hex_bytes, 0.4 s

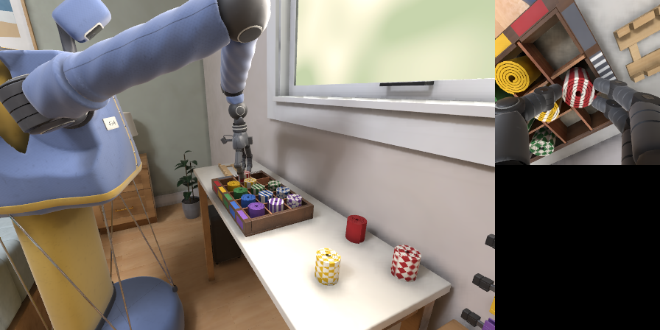R -28 347 972, 5 100 0, 25 -2 97, 44, tips 0 -34 176, 15 33 178, -15 33 178. Base. Camera 434, -1 31 95, 100 3 0

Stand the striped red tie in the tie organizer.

81580587F800800800CEC800800800800800800800800800800800800
